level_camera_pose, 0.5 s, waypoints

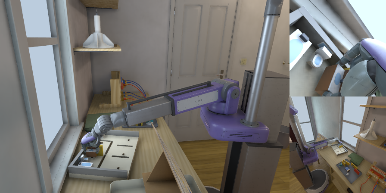R -290 596 864, 5 96 28, -99 1 13, 29, tips 15 13 122, 16 79 123, 6 34 78, -8 30 71, -17 31 64. Base. Camera 1471, 0 30 95, 100 -1 0
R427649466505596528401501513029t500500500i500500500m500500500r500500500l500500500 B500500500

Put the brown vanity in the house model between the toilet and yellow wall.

R427650466503596527401500513014t500504500i500495500l501500501
